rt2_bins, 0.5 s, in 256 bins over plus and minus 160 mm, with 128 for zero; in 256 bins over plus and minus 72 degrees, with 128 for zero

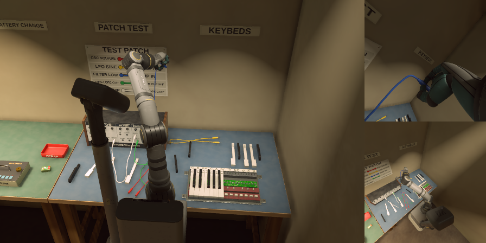R 505 21 571, 49 -27 -83, 56 -63 53, 0, tips 15 31 90, 16 47 91, 6 38 52. Base. Camera -848 -149 1244, 81 6 -58, 7 -100 0

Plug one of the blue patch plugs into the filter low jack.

0 128 128 128 128 128 128 255 128 128 128 128 128 128 128 128 128 128 128 128
